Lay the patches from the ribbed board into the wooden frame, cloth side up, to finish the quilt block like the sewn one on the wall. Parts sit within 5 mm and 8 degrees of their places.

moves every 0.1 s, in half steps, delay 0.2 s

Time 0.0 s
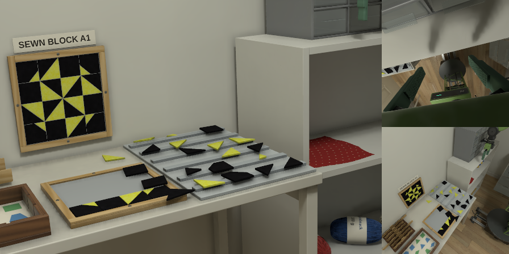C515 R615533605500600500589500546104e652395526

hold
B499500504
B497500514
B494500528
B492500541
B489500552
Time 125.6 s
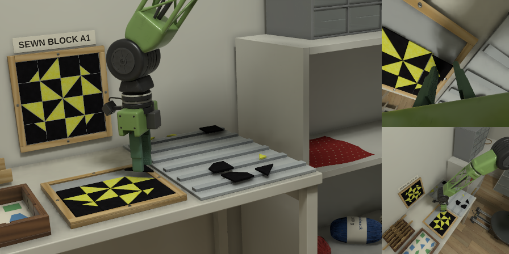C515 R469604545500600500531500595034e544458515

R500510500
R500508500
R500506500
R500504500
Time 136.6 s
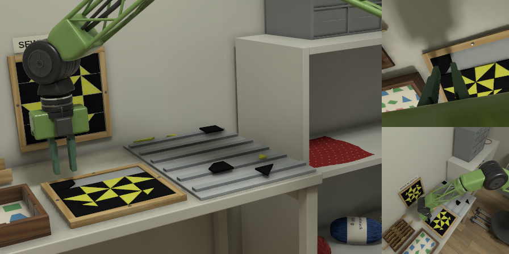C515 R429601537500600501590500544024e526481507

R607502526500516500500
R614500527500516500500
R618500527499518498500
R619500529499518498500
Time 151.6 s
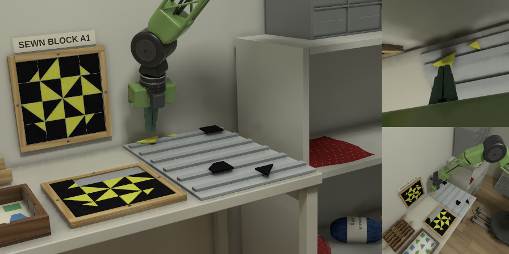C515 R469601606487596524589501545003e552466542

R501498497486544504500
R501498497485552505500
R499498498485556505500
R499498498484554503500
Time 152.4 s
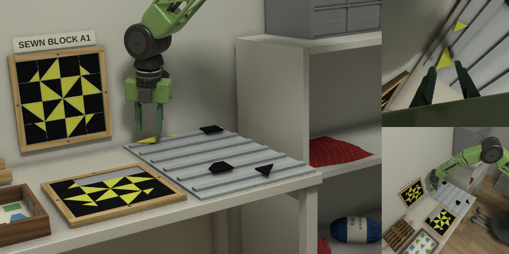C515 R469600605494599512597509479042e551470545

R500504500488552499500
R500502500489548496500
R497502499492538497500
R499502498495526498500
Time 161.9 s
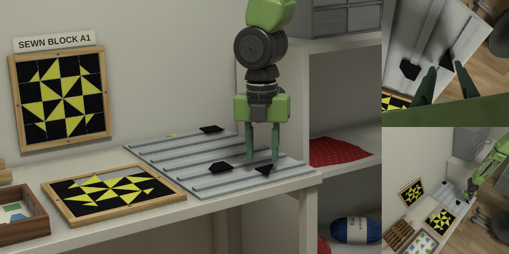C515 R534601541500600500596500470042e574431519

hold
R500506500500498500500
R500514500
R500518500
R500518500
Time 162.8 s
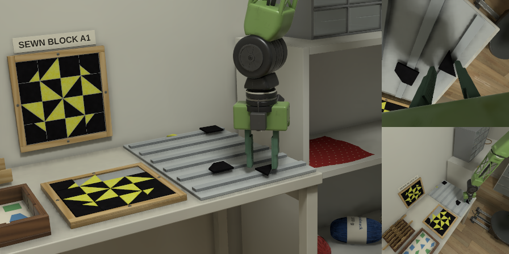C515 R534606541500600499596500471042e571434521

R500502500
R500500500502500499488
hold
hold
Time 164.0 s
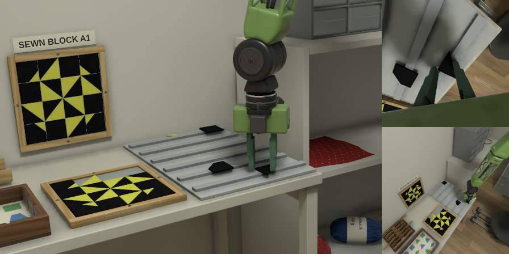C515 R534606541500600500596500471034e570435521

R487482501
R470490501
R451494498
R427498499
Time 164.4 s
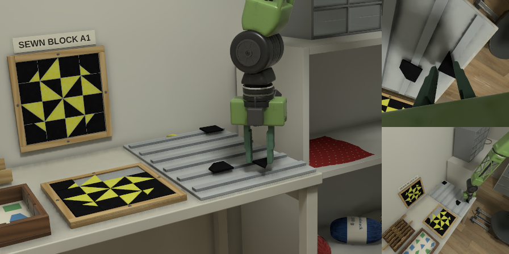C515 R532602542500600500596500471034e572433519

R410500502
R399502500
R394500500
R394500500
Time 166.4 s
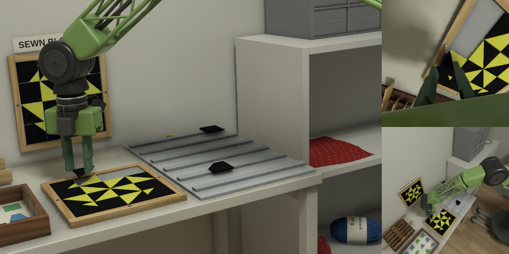C515 R436603542500600500595500470034e529478511

R500502500
R500502500
hold
hold
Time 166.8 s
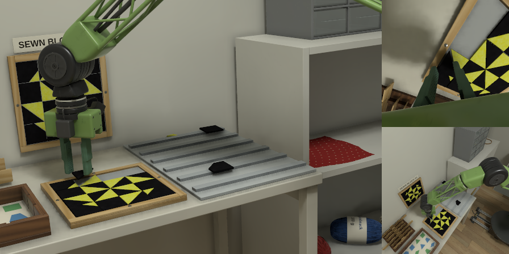C515 R435604542500600500595500470034e528479511

R500504500
R500508500
R500512500
R500512500
R500510500
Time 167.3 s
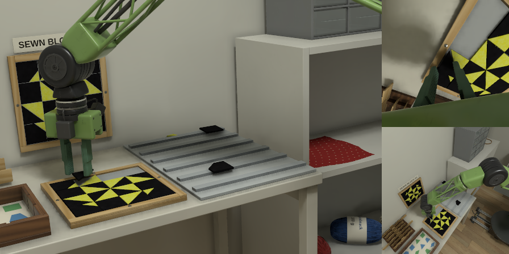C515 R435605542500600500595500470034e528480511

R500508500
hold
R500502500
R500502500
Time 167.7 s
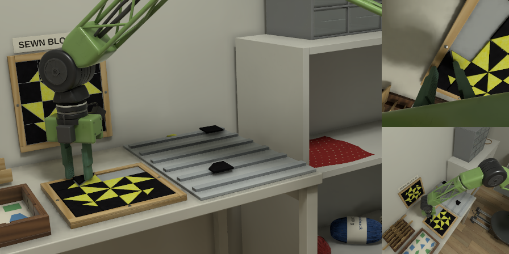C515 R435607542500600500595500470034e528481511

hold
R500502500
hold
hold
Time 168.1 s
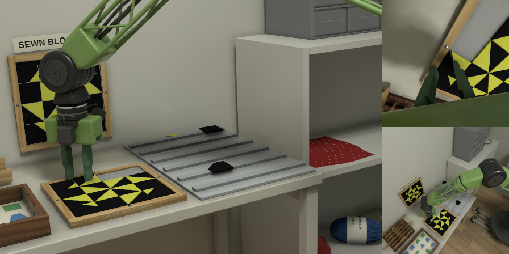C515 R435607542500600500595500470034e528481511

R500500500500500500510
R500500500500500500503
R500494500
R500482500
R503474503500500500523
R505472506
R515478517500496500500
R528484533500492500500
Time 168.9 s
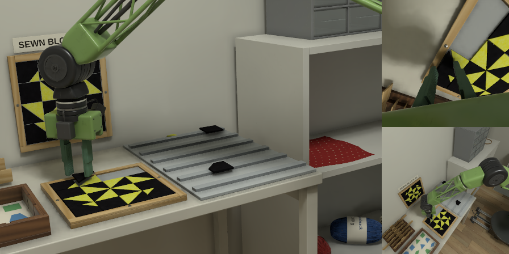C515 R435605542500600500595500470035e529479511

R547490553500488500500
R561496571500484500500
R573498581500480500500
R578498587500478500500
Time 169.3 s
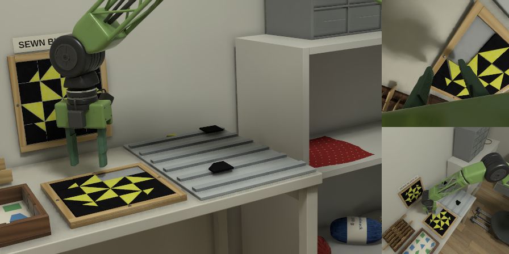C515 R442601549500600500597500476057e533474515

R579500591500478500500
R580500593502478499500
R579498591502478499500
R581500590499478498500
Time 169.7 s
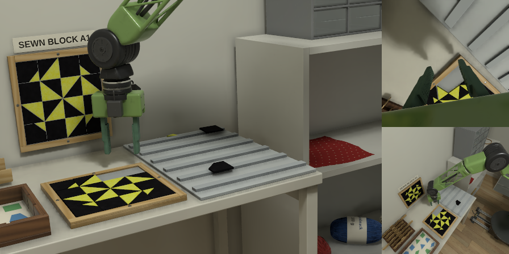C515 R459600568499600500600501492057e542468527

R579500591499478498500
R579500591500478500500
R579498591502478499500
R582500592502478499500
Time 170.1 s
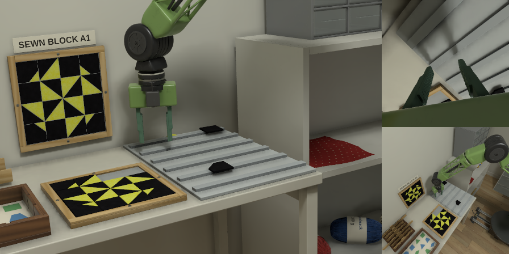C515 R474600586500600500600500507057e552464540

R579502589500478500500
R579500589500480500500
R571500582500482500500
R560500569500484500500
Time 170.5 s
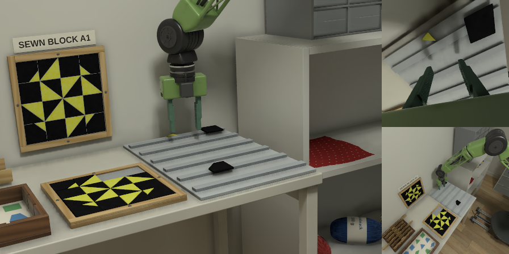C515 R492600606500600500597500524057e563463553

R545502550502486499500
R528500531502492499500
R514498516
R506500508500498500500
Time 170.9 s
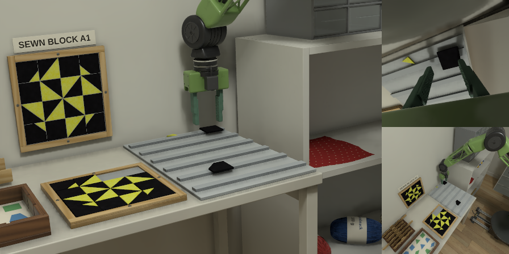C515 R508600624499600500592501538057e571463562

hold
hold
hold
hold
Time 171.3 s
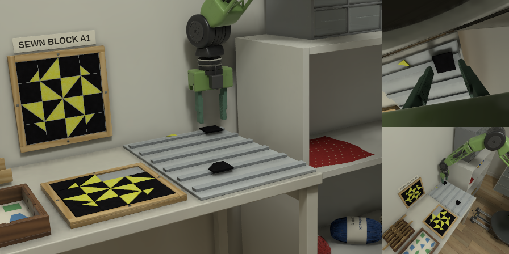C515 R510600626499600500592501540057e573463563

R499506498
R499514498
R497518499
R497518499500498500500
R499516498
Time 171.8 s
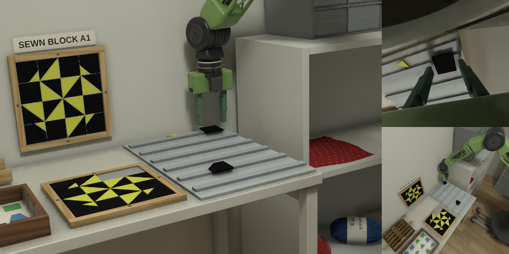C515 R509602626499600500592500540057e572464563

R500514500
R500508500
R500504500
R500502500
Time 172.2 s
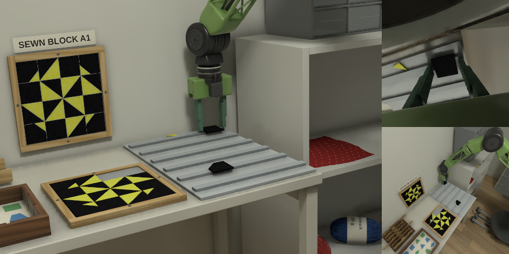C515 R509606626499600500591501541057e571466564

R500502500500500500488
hold
hold
hold
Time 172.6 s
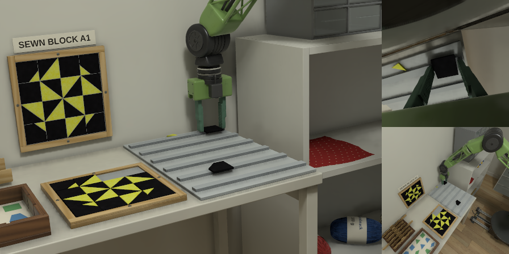C515 R509606626499600500591501541050e571466565

hold
R500500500500500500495
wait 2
R500494500
R500488500
R498484496
R493486490
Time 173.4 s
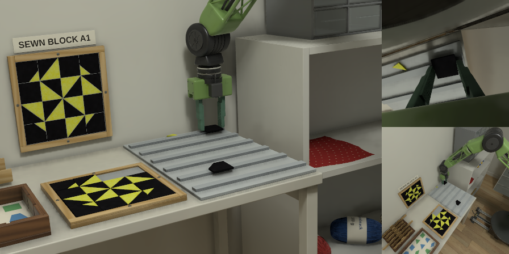C515 R509605626499600500591501541049e571466564

R482490475
R471494461
R458498442499498498500
R447500428
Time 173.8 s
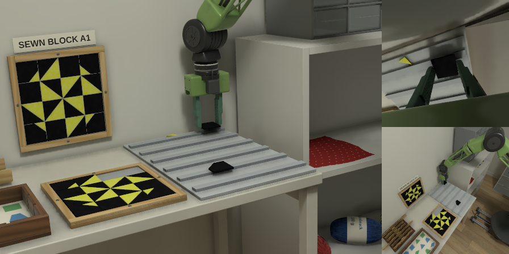C515 R507603623499600500591501541049e570464562

R440502418500498500500
R439500416
R438498414500498500500
R436500415
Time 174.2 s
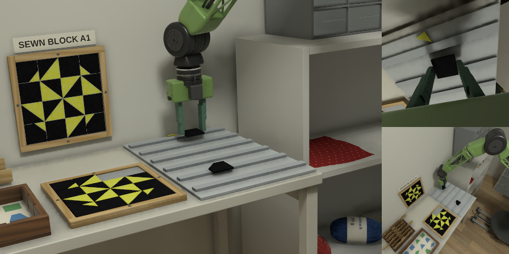C515 R494602606500600500591500542049e563463553

R436500415500498500500
R438500414
R438500414498498501500
R436500415
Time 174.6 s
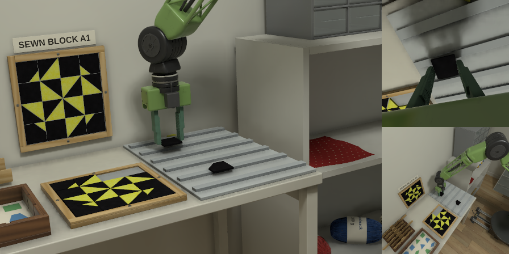C515 R481602587500600500590499543049e554463541

R437502417500498500500
R439500416
R439498416501498502500
R441498419
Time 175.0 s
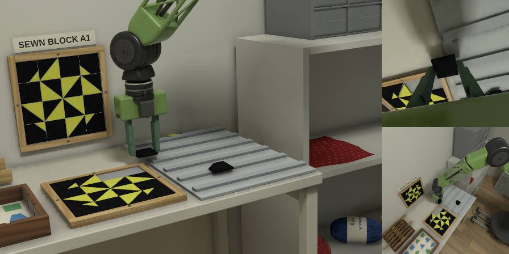C515 R468603570500600500590500544049e546464529

R448500429498498501500
R458502442
R471504461500498500500
R482504475
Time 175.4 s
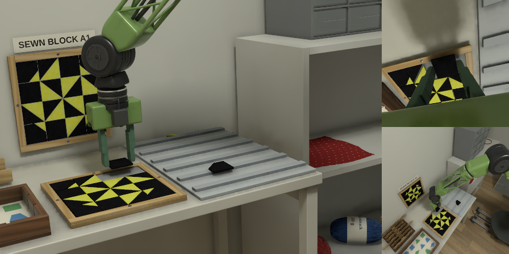C515 R455602551500600500589500546049e539467518

R493504490
hold
hold
hold
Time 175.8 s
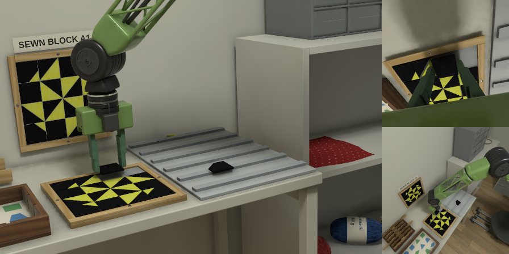C515 R451603546500600500589500546049e536468514

hold
R498506501
R500510500
R500512500
R500510500
R500510500
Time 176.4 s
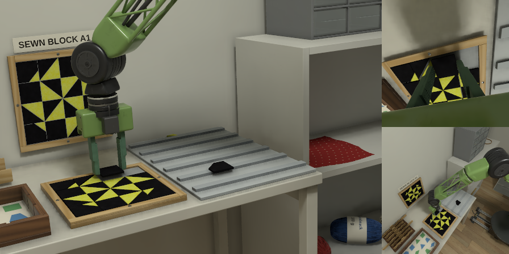C515 R451604546500600500589500546049e536469514

R500508500
hold
hold
R497500499
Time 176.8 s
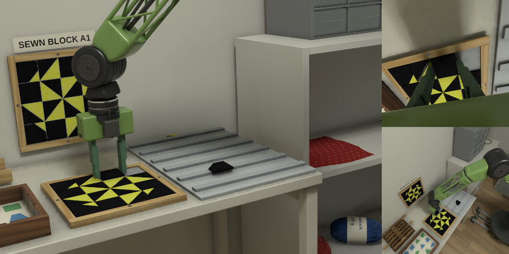C515 R451606546500600500589500546049e535470515

hold
R497502499
hold
hold
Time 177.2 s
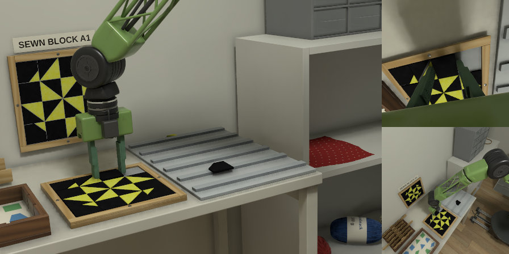C515 R451607546500600500589500546049e535471514

hold
R500500500500500500510
R500500500500500500503
R500498500
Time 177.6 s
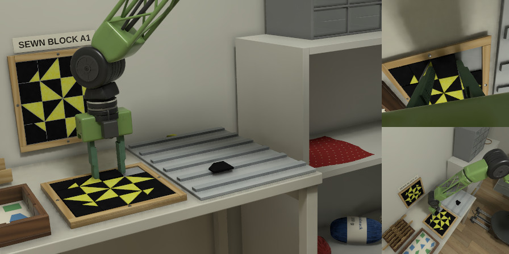C515 R451607546500600500589500546049e535471514

R500492500
R500484500500500500479
R502480504
R504484514501498502500
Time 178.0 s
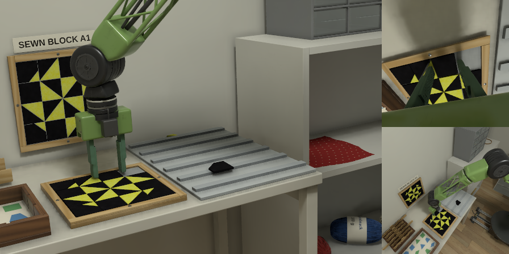C515 R451605546500600500589500546050e535470514

R512490530503498503500
R521498550506496504500
R529502573507494506500
R536502592509492509500
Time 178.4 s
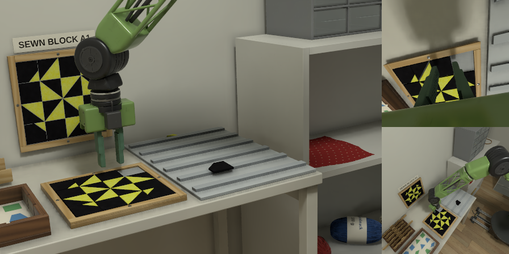C515 R452602549499600501588500547031e537468516

R541502602510490508500
R542500606512490508500
R543500608513490509500
R544498610513490509500
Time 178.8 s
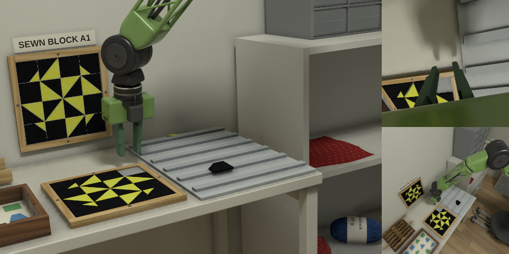C515 R461603571492599509584502554031e543465525

R544498610512492508500
R543500608512492508500
R542500606515490509500
R541498602514490507500
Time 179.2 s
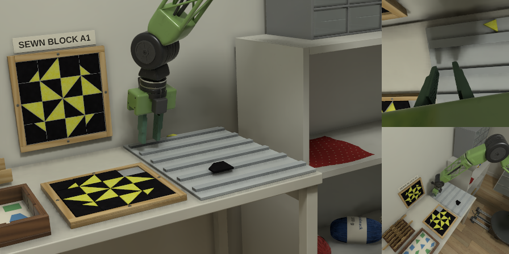C515 R470603596485597517580502560031e551464537

R537498589511492506500
R529500573509494505500
R517500547506496504500
R511500528505498502500
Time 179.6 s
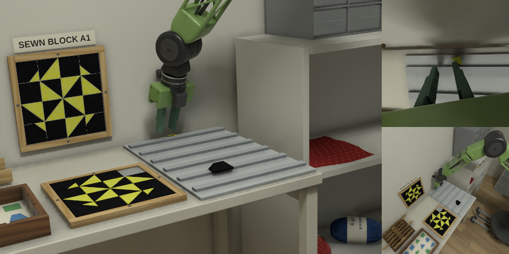C515 R479603617478595524576501565031e559464549

R506500513503500501500
R502500504
hold
hold
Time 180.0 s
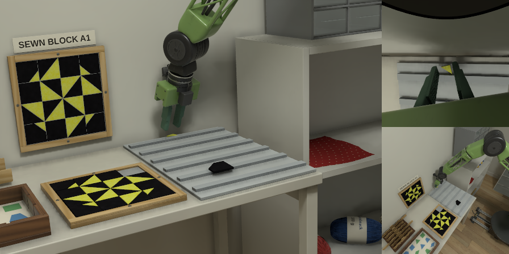C515 R481603622477594526575500566031e561464552

hold
R498506501
R495512503
R494518505
R494518505
R495516504
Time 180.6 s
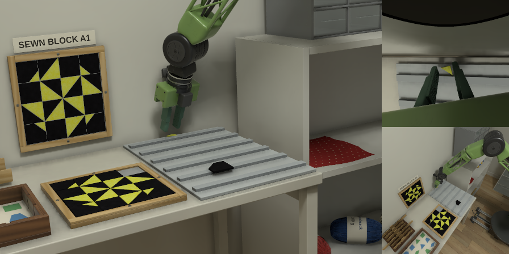C515 R480604622477594526575500566031e561466553

R497512503
R497508503
hold
hold
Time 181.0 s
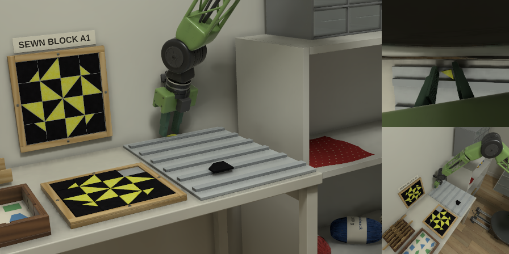C515 R479607623477594526575500566031e559469554

R500500500500498500481
hold
hold
hold
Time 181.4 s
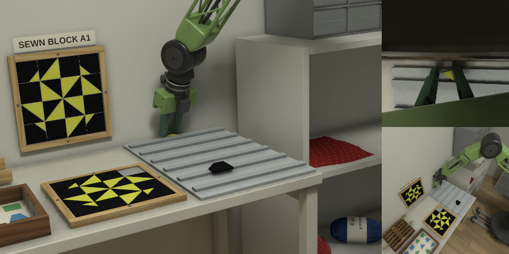C515 R479608624477594526575500567031e559469554

hold
hold
hold
hold
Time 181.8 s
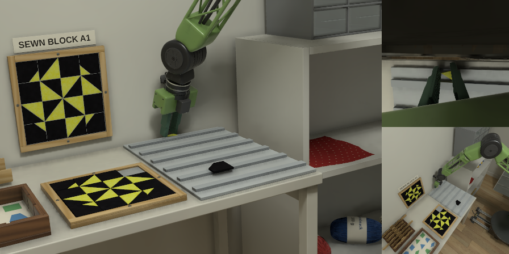C515 R479608624477594526574500567022e559469554

R500490500
R500482500
R498480496
R491484491
R481488478
